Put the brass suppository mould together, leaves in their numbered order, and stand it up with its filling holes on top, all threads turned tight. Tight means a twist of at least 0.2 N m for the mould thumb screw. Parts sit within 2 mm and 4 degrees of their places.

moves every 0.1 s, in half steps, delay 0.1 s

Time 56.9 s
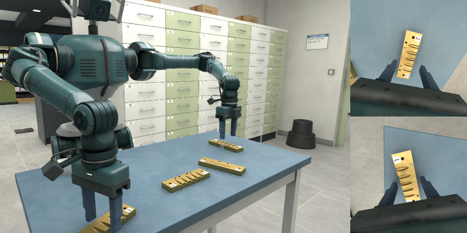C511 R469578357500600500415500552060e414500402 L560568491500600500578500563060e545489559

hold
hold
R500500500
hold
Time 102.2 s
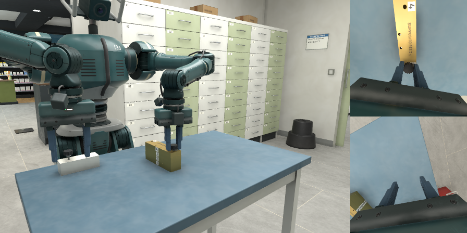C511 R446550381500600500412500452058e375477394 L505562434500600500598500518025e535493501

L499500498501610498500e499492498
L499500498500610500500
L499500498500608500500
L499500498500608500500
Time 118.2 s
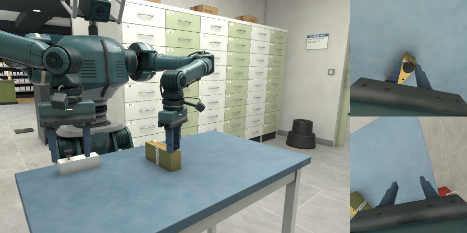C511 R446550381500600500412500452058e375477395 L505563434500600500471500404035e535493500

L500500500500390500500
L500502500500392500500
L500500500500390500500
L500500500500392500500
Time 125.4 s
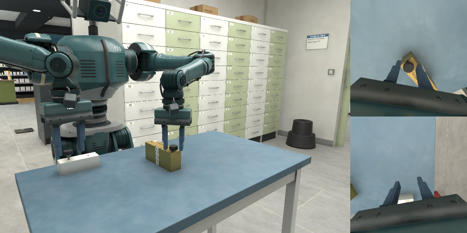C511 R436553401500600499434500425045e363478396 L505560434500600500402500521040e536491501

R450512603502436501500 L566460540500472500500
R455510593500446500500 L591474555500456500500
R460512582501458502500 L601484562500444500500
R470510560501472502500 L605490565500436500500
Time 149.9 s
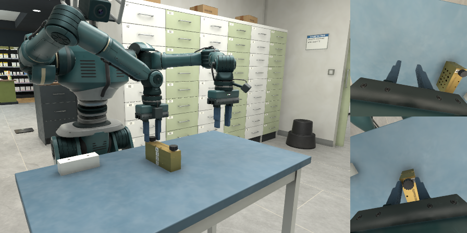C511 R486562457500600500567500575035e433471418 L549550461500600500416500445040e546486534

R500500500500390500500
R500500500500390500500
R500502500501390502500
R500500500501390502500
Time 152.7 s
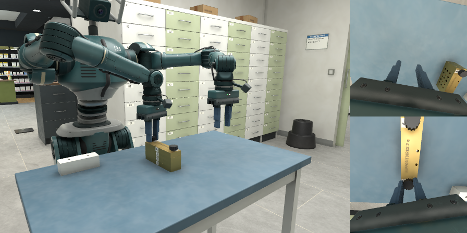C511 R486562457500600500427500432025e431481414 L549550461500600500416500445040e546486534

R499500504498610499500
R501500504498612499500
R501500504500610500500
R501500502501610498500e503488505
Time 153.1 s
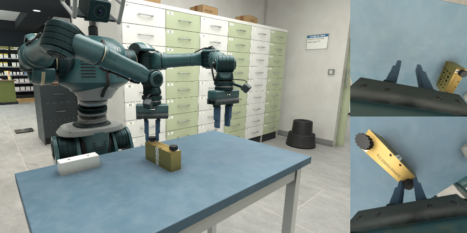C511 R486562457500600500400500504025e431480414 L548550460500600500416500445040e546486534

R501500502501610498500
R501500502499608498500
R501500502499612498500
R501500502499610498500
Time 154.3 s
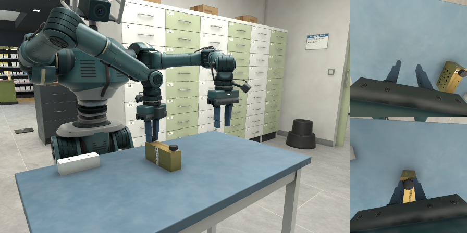C511 R486562458500600501574499567025e433471418 L548550461500600500416500445040e546486534

R502500499498608499500
R501500498498608499500
R501500498498610499500
R501500498498608499500
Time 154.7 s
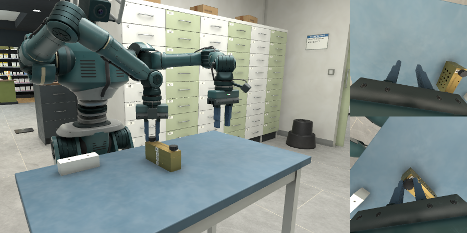C511 R486562458500600500600500494025e434467421 L549550461500600500416500445040e546486534

R501500498498600499500
R501500498498564499500
R501500498498526499500
hold
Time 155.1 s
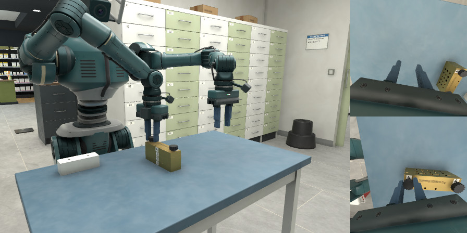C511 R486562458500600500581500441025e435464423 L549550461500600500416500445040e546486534

hold
R501500498500488500511
R501500498500472500500
R500500500500440500500
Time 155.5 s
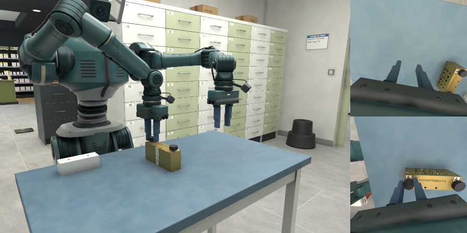C511 R486562458500600500582500443030e434464423 L549550461500600500416500445040e546486534

R499502502500410500500
R499502502500394500500
R499500502500390500500
R500500500500390500500
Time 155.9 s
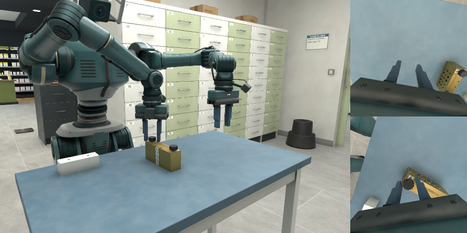C511 R486562458500600500600500506036e433469420 L549550461500600500416500445040e546486534

R500500500500388500500e496514491
R500500500500392500500
R499500502499390502500
R500500500501390502500
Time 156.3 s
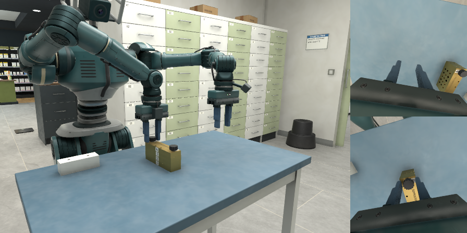C511 R486562458501600500572500569036e433471418 L549550461500600500416500445040e546486534

R502500501502390501500
R500500500502392501500
R500500500500390500500e497508495
R500500500500388500500
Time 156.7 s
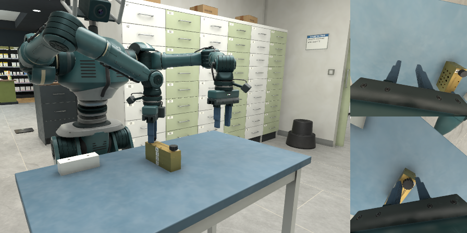C511 R486562458500600500492500600036e432476416 L549550461500600500416500445040e546486534

R500500500500390500500
R500500500502390501500
R500500500502390501500
R499500502500390500500e501510498
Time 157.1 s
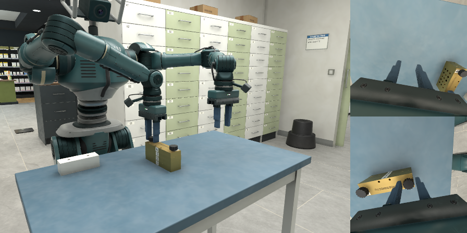C511 R486562458500600500423500564036e431479415 L549550461500600500416500445040e546486534

R500500500500392500500
R500500500499390502500
R500500500499390502500
R500500500502390501500e499506498
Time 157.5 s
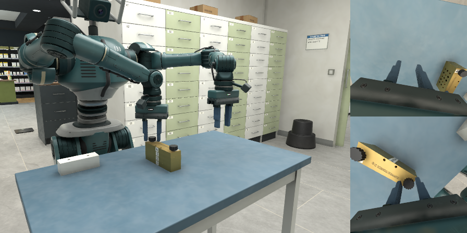C511 R486562458500600500400500500036e431480414 L549550461500600500416500445040e546486534

R500500500502390501500
R500500500500392500500
R500500500500392500500
R500500500499390502500
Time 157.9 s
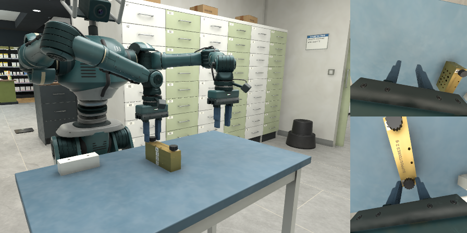C511 R486562458500600500437500422036e431482413 L549550461500600500416500445040e546486534

R500500500501394502500e500502500
R500500500502420501500
R500500500500448500479
R499500502500482500500
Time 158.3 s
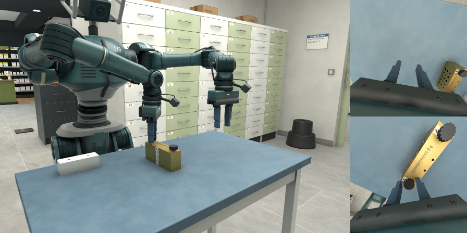C511 R486562457500600500494500400036e431483413 L549550461500600500416500445040e546486534

R500500500500508500500
R499500502500534500500
R499500502500554500500
R499500502500578500500
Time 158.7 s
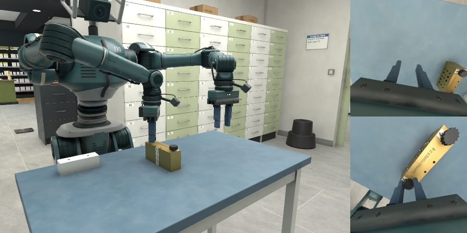C511 R486562457500600500487500401025e431483413 L549550461500600500416500445040e546486534

R499500502500598500500
R501500502498610499500
R501500502498610499500
R501500502499610498500e503486505
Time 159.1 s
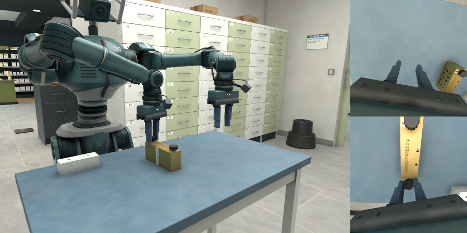C511 R486562457500600500426500433025e431482414 L548550461500600500416500445040e546486534

R501500502499610498500
R501500502498612499500
R501500502500612500500
R501500502501612498500
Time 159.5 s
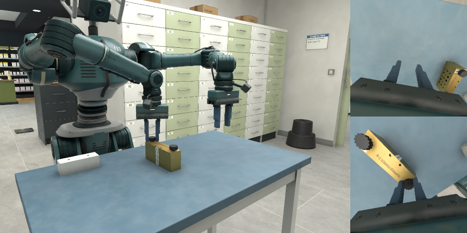C511 R486562457500600500400500506025e431480415 L548550461500600500416500445040e546486534

R501500502499612498500
R501500502499610498500
R501500502499610498500e504484507
R501500502499610498500
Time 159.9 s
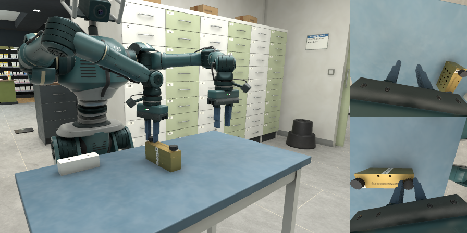C511 R486562457500600500428500569025e431478415 L548550461500600500416500445040e546486534

R501500502499612498500
R501500502499612498500
R502500501498608499500
R502500501498600499500
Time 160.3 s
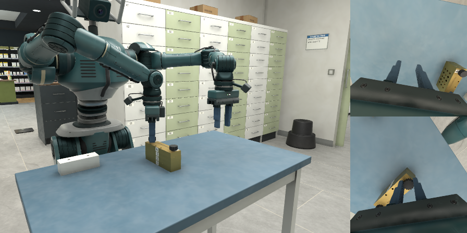C511 R486562457500600500509500600025e432475416 L549550461500600500416500445040e546486534

R502500501498590499500e505480512
R502500501498586499500
R502500501498580499500
R502500501498574499500
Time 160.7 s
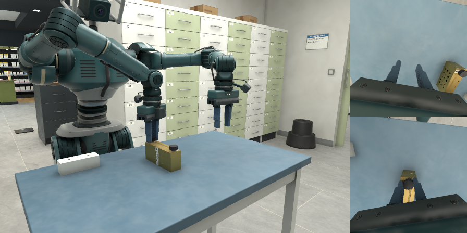C511 R486562458500600501562499579025e433472418 L548550461500600500416500445040e546486534

R502500501498572499500
R502500501498568499500
R500500500498560499500
R500500500500544500500
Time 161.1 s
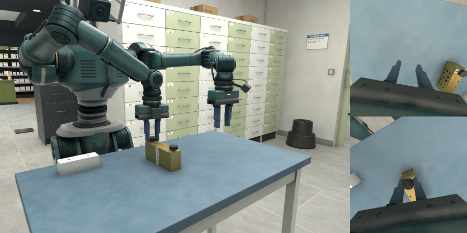C511 R486562458500600500594500535025e433470420 L548550461500600500416500445040e546486534

R502500501500528500500
R502500501500520500500
R500500500500518500500
R500500500500518500500
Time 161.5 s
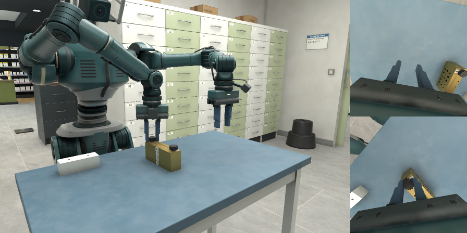C511 R486562458500600500599500516025e434469420 L548550461500600500416500445040e546486534

R500500500500516500500
R500500500500512500500
hold
hold
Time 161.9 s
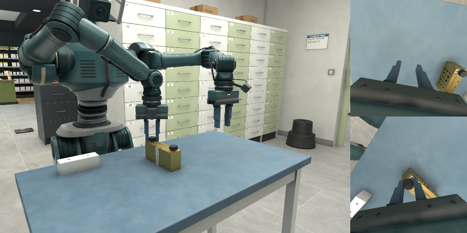C511 R486562458500600500600500507025e434468420 L549550461500600500416500445040e546486534

R500500500500502500515
hold
hold
hold
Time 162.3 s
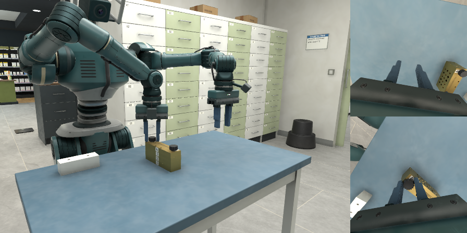C511 R486562458500600500600500507038e434468420 L549550461500600500416500445040e546486534

R500498500
R502480499
R503462497500496500518
R512458485500474500500
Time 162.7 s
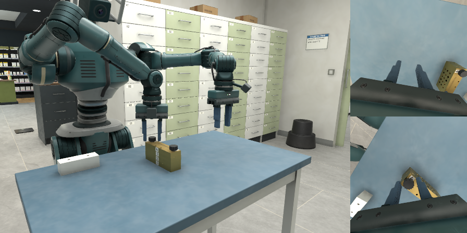C511 R486560458500600500600500507044e432466420 L549550461500600500416500445040e546486534

R520472472500450500500
R526488465500436500500
R525502469499434502500
R522506473500446500500
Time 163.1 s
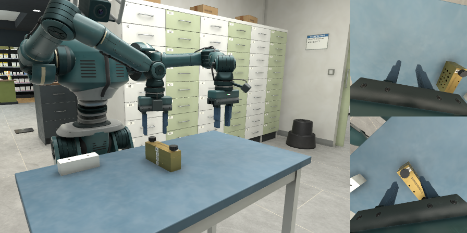C511 R490555453500600500593500535058e431468418 L549550461500600500416500445040e546486534

R516504479500464500500
R509502488500480500500
R505502495
R502500499500498500500
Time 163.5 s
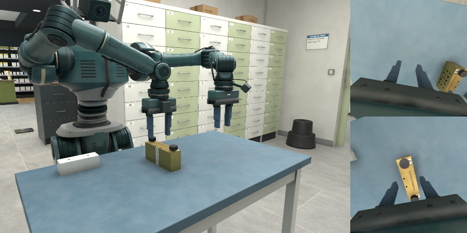C511 R493556448500600500579500561058e431472417 L549550461500600500416500445040e546486534

hold
R500500500
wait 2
R498522501 L495502503503482497536
R497542503 L490502506506462493500
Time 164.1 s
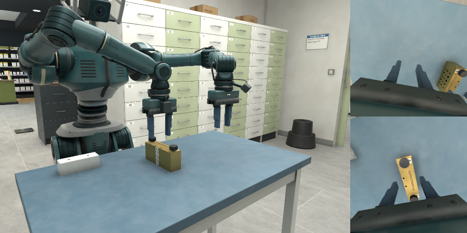C511 R493556448500600500579500562058e432473417 L549550461500600500417500444041e546486534

R497558503 L487502509509442490500
R500560500 L487502511511426489500
R500554500 L484504512515416491500
R500544500501498498472 L482504514519408492500
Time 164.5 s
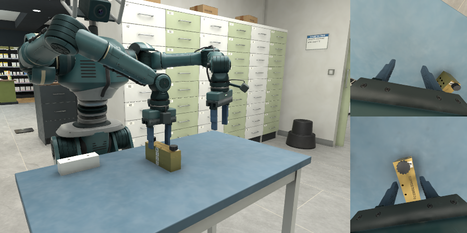C511 R493568448500600500579500562058e434480417 L546551463505599509450510414076e546485531

R500526500 L480502513520406495500e494494467
R500512500500500500500 L478502513521406499500e495496474
L479500511520406503500e495500478
L479502509519404505500
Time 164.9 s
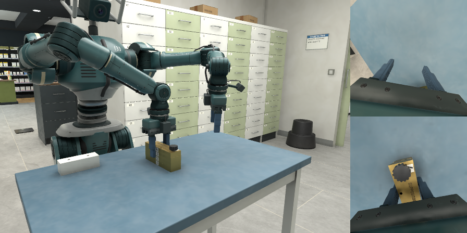C511 R493573448500600500578500562043e435482417 L541551465496597524515525404076e545485525

L478502506516408508500
L476502506515408512500
L478502505515406514500
L477500500512406518500
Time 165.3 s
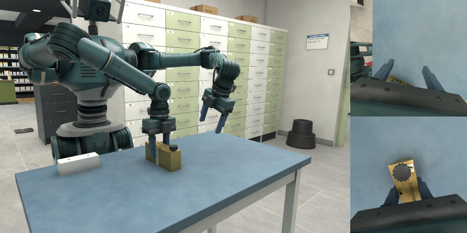C511 R493573448500600500578500562042e435482417 L537551467471592526568538438076e545488526

L477502500508406519500
Re500500500 L478502498505406520500e508508564
L478500496501406521500
L481500493499408520500
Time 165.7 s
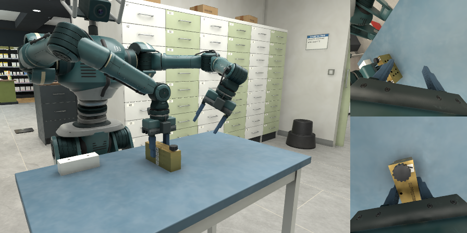C511 R493573448500600500578500562042e434482417 L532552467449586502586551496076e547490539

L483502495495416519500
L486502496494426515500
L488500497495444511500
L492500498496464507500
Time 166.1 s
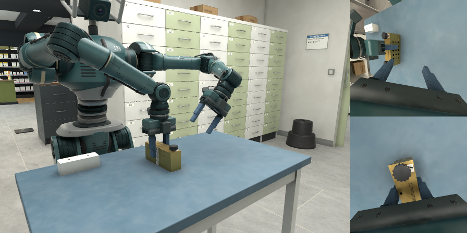C511 R493573448500600500578500562042e434482417 L528552466447579468568562541076e546492556

L496502499497480503500
hold
hold
L500500500
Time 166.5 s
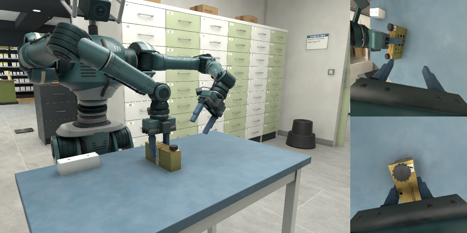C511 R493573448500600500578500562042e434482417 L527552465450577460561564548076e545492559

L500500500499500502500
hold
L500500500500500500500
hold
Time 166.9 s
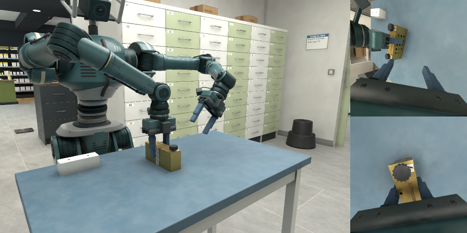C511 R493573448500600500578500562042e434482417 L527552465449576460560564548076e545492559

hold
hold
R499500498503500497500
R497500497506500491500
R495498497513500483500
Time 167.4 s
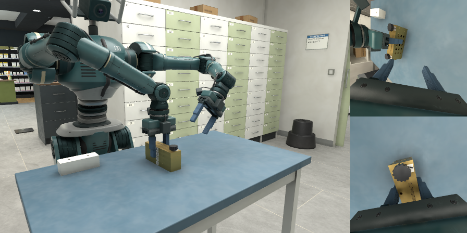C511 R493572448502600502578497562042e433482416 L528552465450577460560564547076e545492559

R493496496518500478500
R491496494521500475500
R491496494521500475500 L498500499
R491498494524500473500 L484504490
